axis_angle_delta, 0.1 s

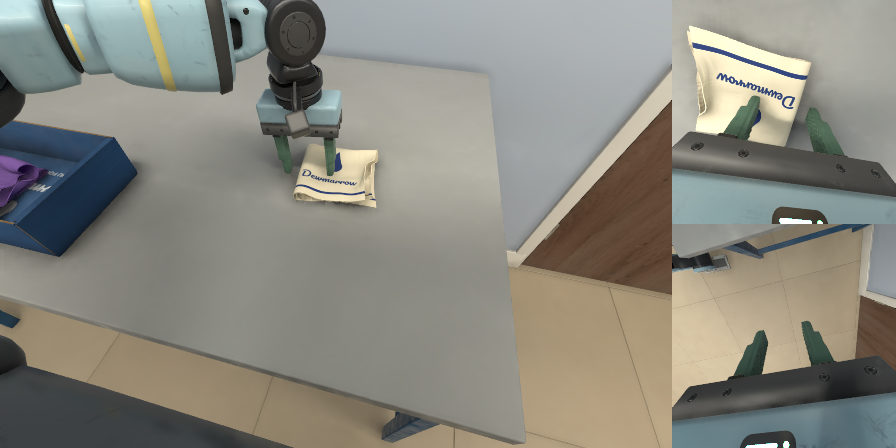R 466 -289 152, 1 0 -100, 100 -1 1, 46. L 602 157 22, 0 -5 -100, -10 99 -5, 61. Base. Head 14 52. Camera 232 18 367, 60 15 -79, 24 -97 0

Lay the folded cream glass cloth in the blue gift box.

right position: 0.0 0.0 0.0
left position: 0.0 0.0 -0.2
base: 0.0 0.0 0.0
